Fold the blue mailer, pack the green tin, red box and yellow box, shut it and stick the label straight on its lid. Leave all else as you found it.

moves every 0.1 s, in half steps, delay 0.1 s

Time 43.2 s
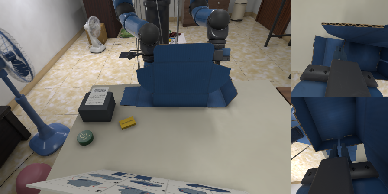C540 R495613402500600499489499401015e467554476 L559598387495590457401500512000e562560489

L532400475514500499500
L533402476514500499500
L533402476514500499500
L535410477514500499500
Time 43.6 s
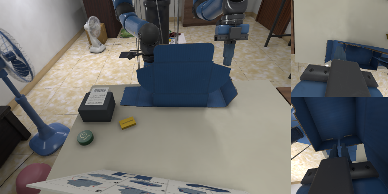C540 R495613402500600499489499401015e467554476 L566576383496594465401500512000e564555472

L545446483517500499500
L557494491523500498500
L554548501520500498500
L542588509515500497500
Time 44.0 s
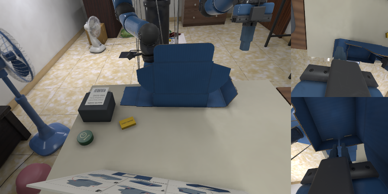C540 R495613402500600499489499401015e467554476 L576567381497598478401499512000e569550462

L532606514513500498500
L530604515511500499500
L531604516511500499500
L532604514510500498500
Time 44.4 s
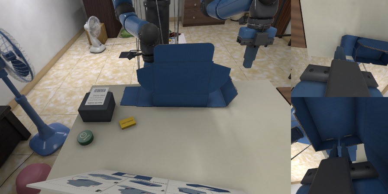C540 R495613402500600499489499401015e467554476 L584590385498599488401499512000e570552467

L532606514511500496500
L530604515513500498500
L531602513511500499500
L531594513510500498500
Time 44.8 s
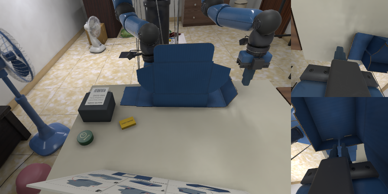C540 R495613402500600499489499401015e467554476 L591613389499600497401499512000e572552467

L519558508
L506520500
L500502497500500500500
hold
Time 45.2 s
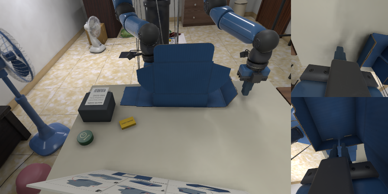C540 R495613402500600499489499401015e467554476 L595623391500600500401500512000e573551466

L498502496
hold
L500506497
L502520501500498500500
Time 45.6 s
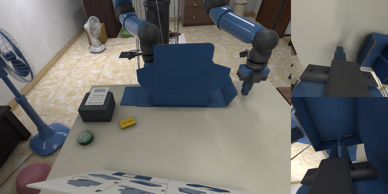C540 R495613402500600499489499401015e467554476 L594623391500600500401500512000e573551466

L501534508500496500500
L500528506500496500500
L500514500
L501508496
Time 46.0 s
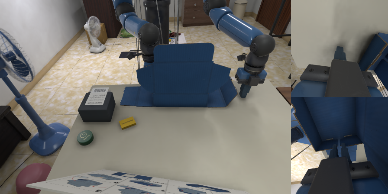C540 R495613402500600499489499401015e467554476 L595628392500600500400500510000e573552467

L498508496
L490506497
L484508497
L486508498
